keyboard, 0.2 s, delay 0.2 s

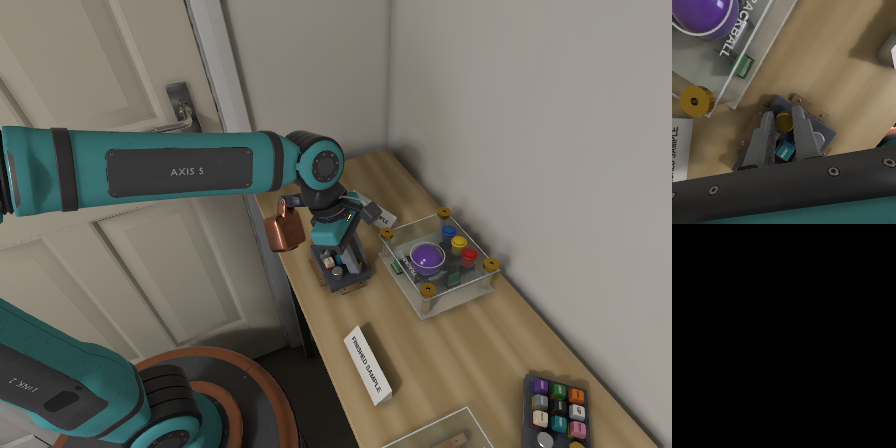R -3 588 493, 28 95 -12, -38 0 -92, 19. Camera 632, -5 70 71, 100 7 0

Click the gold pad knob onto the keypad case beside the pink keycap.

> f6 x19
